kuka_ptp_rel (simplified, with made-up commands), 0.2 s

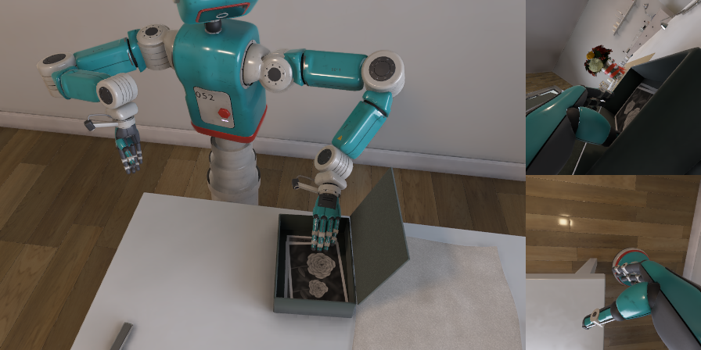R joints 87 55 -71 136 -100 92 30, 320 -95 76, 55 54 -64, -38 -52 -77, 63, tips 10 -7 82, 14 68 83, 2 69 83, -8 69 81, -19 68 68. L joints 29 104 -59 125 -37 -39 134, 353 322 41, 58 6 -81, -81 -11 -58, 63, tips 10 7 81, 14 -68 82, 3 -69 82, -9 -69 80, -19 -66 69. Torso joints 208. Camera 872 388 728, -67 -23 -71, -32 95 0

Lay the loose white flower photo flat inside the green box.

L: PTP_REL {A1 0.02, A2 -0.01, A3 0.28, A4 -0.08, A5 1.16, A6 0.64, A7 -0.26}
L: SET_little({little_x -0.1, little_y 1.8, little_z 0.2})
